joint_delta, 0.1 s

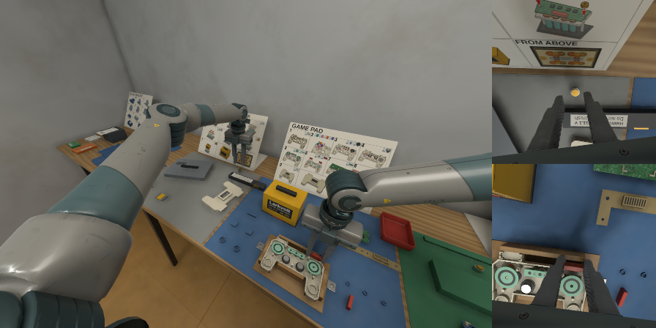R joints 107 23 -112 125 -86 69 -73, 455 -66 43, 0 0 -100, -16 -99 0, 31. L joints 101 27 -117 48 112 -80 18, 794 339 69, 0 0 -100, 2 -100 0, 33. Torso joints 602. Base. Camera 139 34 544, 77 31 -56, 38 -93 0

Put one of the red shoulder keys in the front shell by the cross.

R500500499503494498505504 L496499500500499503501500 B500500500
